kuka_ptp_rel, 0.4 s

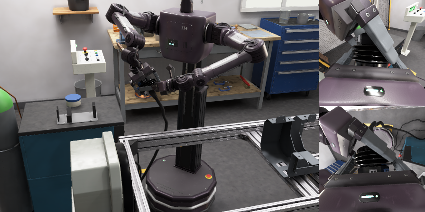R joints 110 10 -116 77 -71 55 -75, 452 2 234, -46 21 -86, 67 -55 -50, 110. L joints 92 56 -121 115 3 21 -126, 455 -5 225, 12 -94 -31, -96 -3 -26, 104. Torso joints 844. Camera 1751 819 887, -78 -45 -44, -51 86 2

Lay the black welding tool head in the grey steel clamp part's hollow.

R: PTP_REL {A1 0.99, A2 -0.76, A3 -1.50, A4 -1.96, A5 -0.66, A6 1.96, A7 -2.03}
L: PTP_REL {A1 -0.08, A2 -0.02, A3 -0.04, A4 0.05, A5 0.06, A6 -0.08, A7 -0.08}
L: GRIP(93.7)
